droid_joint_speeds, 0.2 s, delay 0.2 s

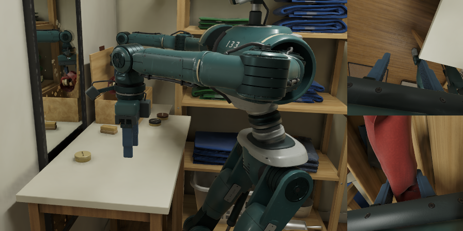R joints 70 82 -66 54 86 -87 -94, 381 -703 170, 8 -4 -100, 91 -41 9, 42. L joints 103 57 -99 107 -82 89 -148, 442 257 216, 0 -1 -100, -30 -95 1, 60. Torso joints 409. Base. Camera 527 1045 542, -22 -93 -30, -97 22 2

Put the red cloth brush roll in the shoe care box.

[-0.17, 0.02, -0.07, 0.00, 0.13, 0.22, 0.00, 0.70, 0.00, 0.00, 0.00, 0.00, 0.00, 0.00, 0.00, 0.46, 0.000, 0.000, 0.000, 0.00]
